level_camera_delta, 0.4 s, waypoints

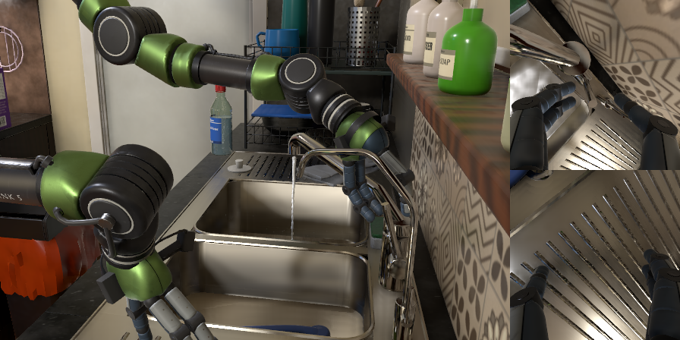R -101 399 532, 34 94 1, 68 -24 -70, 126, tips 0 -75 146, 12 74 147, -12 74 147. L 204 281 709, 40 90 -17, 48 -37 -80, 53, tips 0 36 146, 12 -35 147, -12 -34 147. Camera 441, 0 30 95, 100 0 0

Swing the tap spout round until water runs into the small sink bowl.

R500500500500500500500 L453456573519544470502t500501500i500498500m500499500
